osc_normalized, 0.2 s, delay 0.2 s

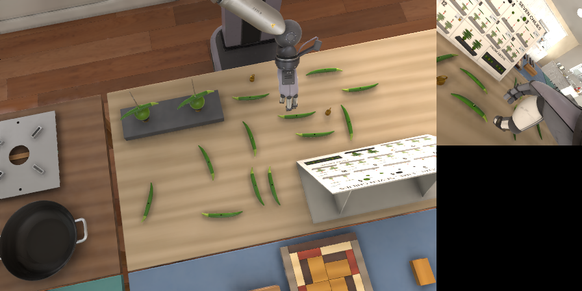R 564 -51 114, 6 5 -100, 98 -19 5, 35, tips 13 15 104, 20 63 105, 6 63 105, -8 34 56. Base. Camera 984 -310 1109, -31 3 -95, 19 98 -3

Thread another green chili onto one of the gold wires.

[0.014, 0.007, -0.078, 0.000, 0.000, 0.000, 0.13, 0.000, 0.000, 0.000, 0.000, 0.000, 0.000, 0.000, 0.000, 0.000, 0.000, 0.000, 0.000, 0.000, 0.000, 0.000]
